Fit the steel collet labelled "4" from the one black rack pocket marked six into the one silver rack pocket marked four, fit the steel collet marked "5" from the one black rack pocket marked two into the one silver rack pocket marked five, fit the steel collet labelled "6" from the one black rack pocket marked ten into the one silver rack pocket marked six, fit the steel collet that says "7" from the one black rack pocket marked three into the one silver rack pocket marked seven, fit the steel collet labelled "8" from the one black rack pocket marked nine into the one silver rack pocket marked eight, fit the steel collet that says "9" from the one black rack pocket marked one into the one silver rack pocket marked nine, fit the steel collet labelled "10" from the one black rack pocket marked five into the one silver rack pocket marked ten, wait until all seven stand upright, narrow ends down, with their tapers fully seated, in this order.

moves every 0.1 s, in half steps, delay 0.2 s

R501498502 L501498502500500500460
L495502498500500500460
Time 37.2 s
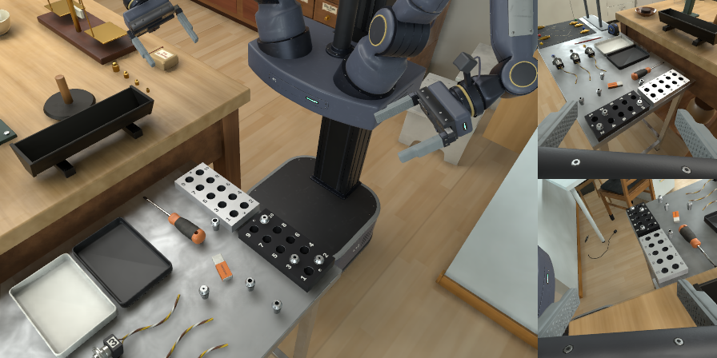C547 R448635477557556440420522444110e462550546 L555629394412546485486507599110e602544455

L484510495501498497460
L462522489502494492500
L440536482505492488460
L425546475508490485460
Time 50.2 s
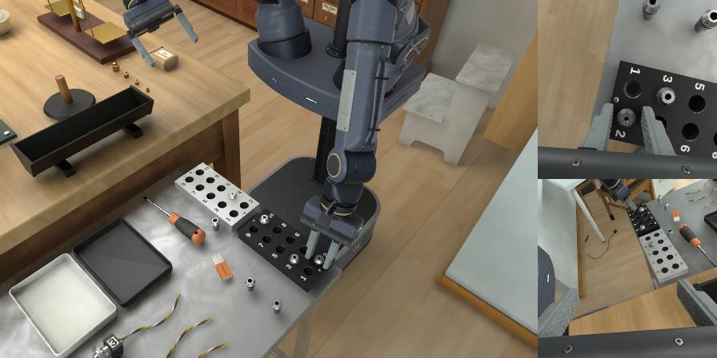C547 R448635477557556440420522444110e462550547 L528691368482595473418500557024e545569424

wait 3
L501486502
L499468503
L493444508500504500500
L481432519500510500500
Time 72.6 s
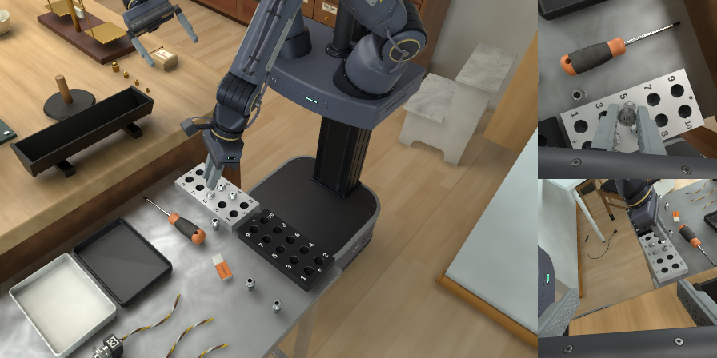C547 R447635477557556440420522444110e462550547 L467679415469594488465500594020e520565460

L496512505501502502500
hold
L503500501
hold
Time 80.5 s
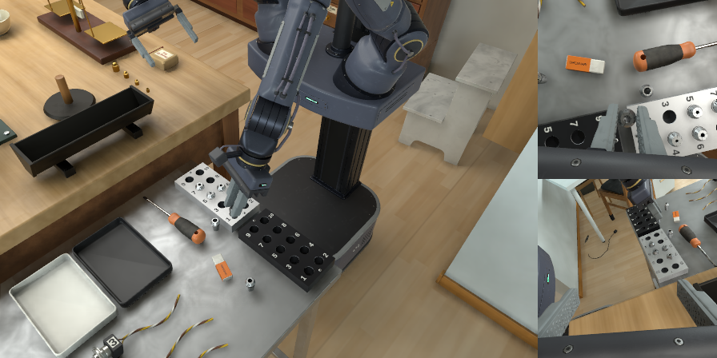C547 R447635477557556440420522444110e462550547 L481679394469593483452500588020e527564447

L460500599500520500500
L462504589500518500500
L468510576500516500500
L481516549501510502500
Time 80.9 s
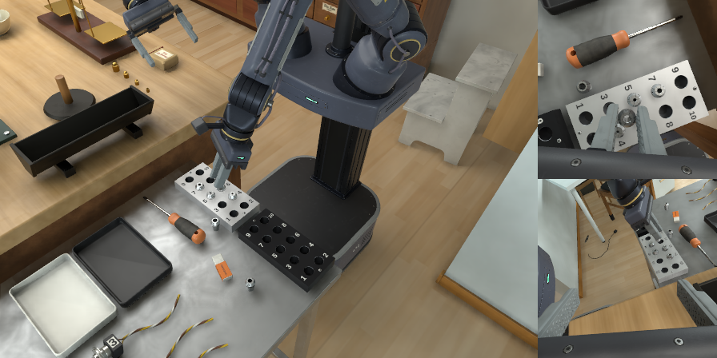C547 R447635477557556440420522444110e462550547 L472679415466593487466501594020e525561457

L493518524501506502500
L499512507
hold
hold
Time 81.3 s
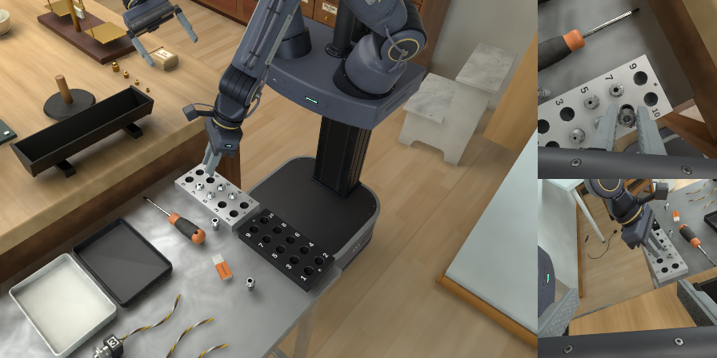C547 R447635477557556440420522444110e462550547 L467682427465593490474500597020e522563461

hold
hold
hold
L504498498
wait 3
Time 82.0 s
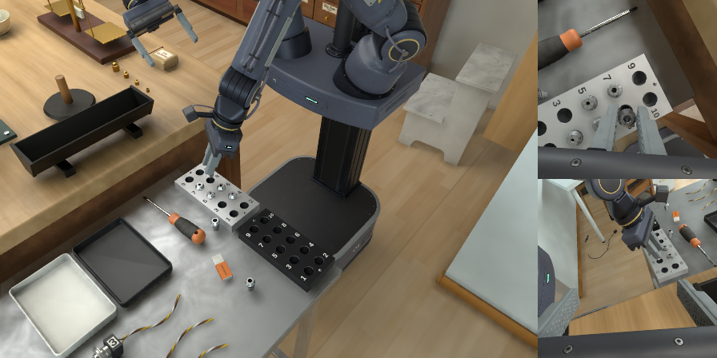C547 R447635477557556440420522444110e462550547 L467683427465593490474500597020e522563460

L502506499
L499514498
L499524498
L500530500
L503528501
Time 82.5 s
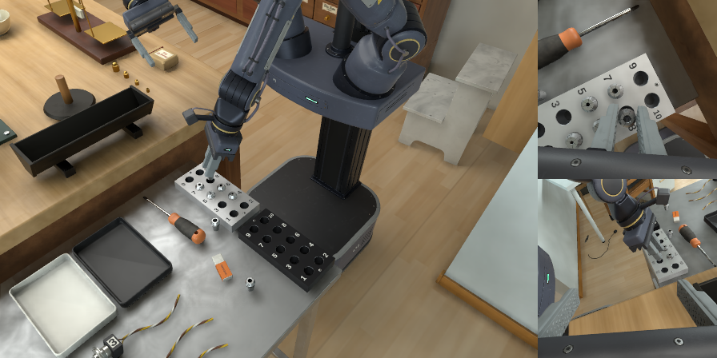C547 R447635477557556440420522444110e462550547 L466685427465593490474500597020e521564459

L503522501
L503514501
L503508501500500500515
L502502499500500500507
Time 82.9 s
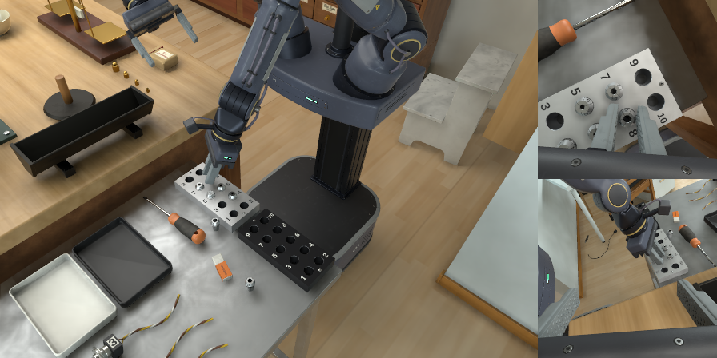C547 R447635477557556440420522444110e462550547 L466691427465593491474500597020e519568456

hold
hold
hold
hold
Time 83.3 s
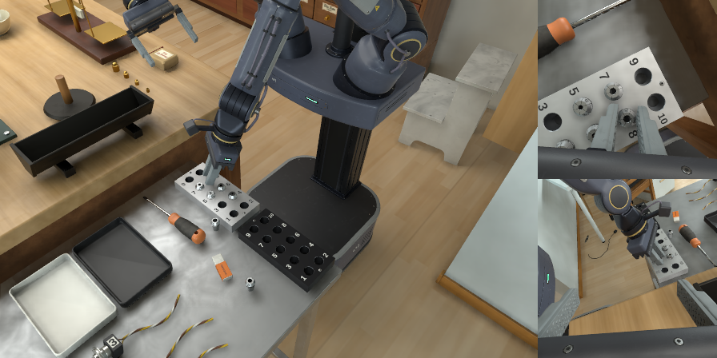C547 R447635477557556440420522444110e462550547 L466692427465593491474500597026e519569455

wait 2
L503486501
L504470498500498500500
L509452484500494500500
L516442462500488500505
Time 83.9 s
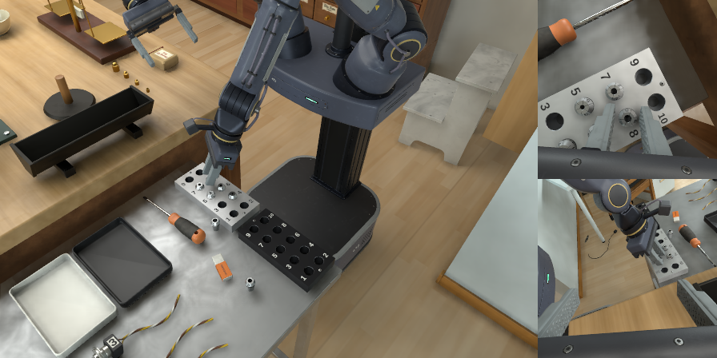C547 R447635477557556440420522444110e462550547 L466690426465593490474500597027e519568455

L526456434500482500500
L533478409500480500500e516498466
L538494398500480500500
L539498395500480500500
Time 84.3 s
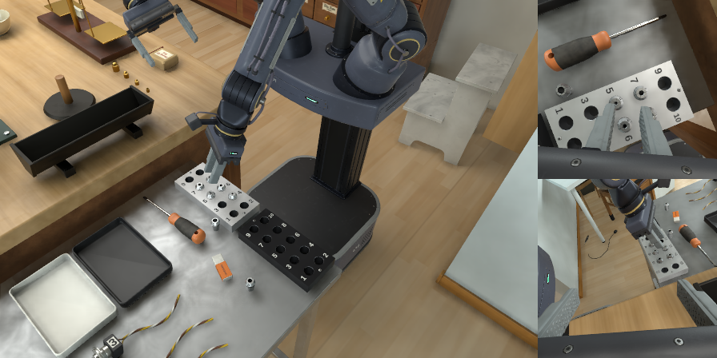C547 R447635477557556440420522444110e462550547 L470680416467593487464500593028e522563459

L538498398498480501500
L540498397498480501500
L537498400500480500500
L538498398500480500500
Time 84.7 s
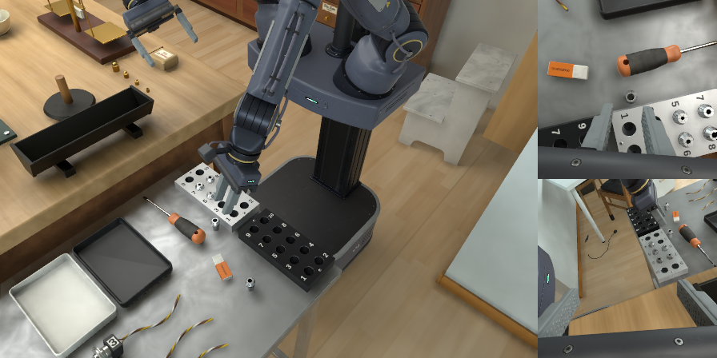C547 R447635477557556440420522444110e462550547 L478680393469593482450500587032e525566448

L540498397500480500500
L539500399498480501500
L535504406498482501500
L530508420500484500500
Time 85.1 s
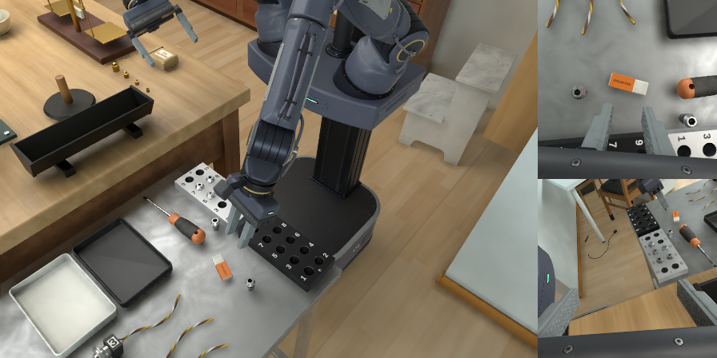C547 R447635477557556440420522444110e462550547 L486680371472593478438500578032e526572439

L522516447500488500500
L510520476498492501500
L503512494
hold
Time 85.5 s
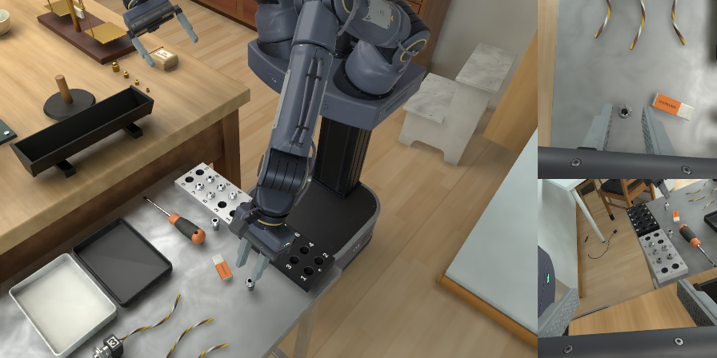C547 R448635477557556440420522444110e462550547 L492683356475594475430500571032e526580430

hold
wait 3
L500498504
hold
L501498502
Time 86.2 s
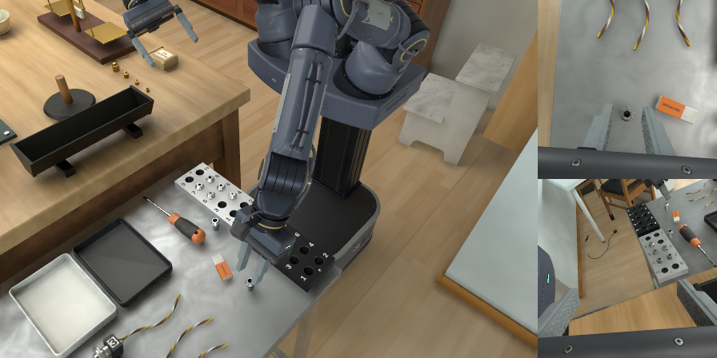C547 R448635477557556440420522444110e462550547 L492684355475593474429500571032e526581430

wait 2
L503512501
L502524499
L502532499
L502532499
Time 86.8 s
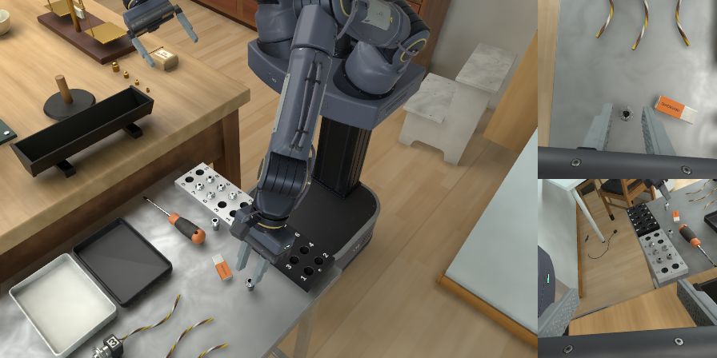C547 R448635477557556440420522444110e462550547 L492685356475593474429500571032e526581430

L501524502
L501514502
L503506501
hold
